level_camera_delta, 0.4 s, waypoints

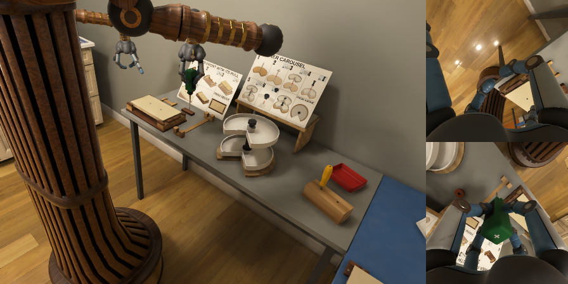R -63 535 1281, -1 100 1, -76 -1 64, 35, tips 0 -28 178, 27 1 179, -1 27 178, -27 0 178. L -498 678 1723, 0 100 0, 64 0 76, 20, tips 0 20 163, 146 0 157, 0 -19 163, -146 0 157. Base. Camera 866, 5 58 81, 100 -9 0

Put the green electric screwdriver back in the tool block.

R607461411499500500485t500522488i469498482m502469482r530502482 L500500500500500500501t500500500i500500500m500500500r501500500 B500500500
